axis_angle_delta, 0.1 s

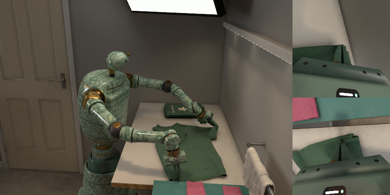R 685 -379 849, 22 -2 -98, -88 -43 -19, 4. L 769 256 875, 70 31 -64, 71 -32 62, 4. Base. Camera 1010 -1574 1708, -37 87 -33, 92 38 -1

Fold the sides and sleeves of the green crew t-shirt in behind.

right position: -0.6 -0.1 -0.2; rotation: 0.17 0.98 0.09 1.8; gripper: 0.1
left position: 0.0 0.0 0.0; rotation: -0.54 -0.59 0.60 0.1; gripper: 0.0
base: 0.0 0.0 0.0
